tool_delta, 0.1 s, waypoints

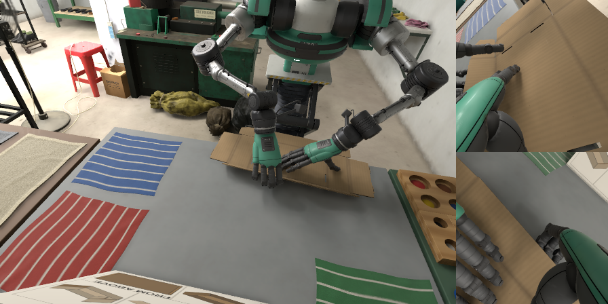R 157 534 542, 13 97 18, 7 17 -98, 96, tips 18 -31 114, 23 81 106, 4 84 111, -13 78 106, -32 69 91. L 294 564 591, 3 100 -2, 99 -3 -13, 96, tips 17 37 105, 27 -144 97, 4 -154 101, -18 -145 97, -39 -124 84. Base. Camera 1357, 3 65 76, 100 -5 0

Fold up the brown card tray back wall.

R501505502500499500499t500500500i500500499m500500500r500500500l500500500 L499502506499501497500t498499501i500500500m496509509r500500500l500500500 B501500500
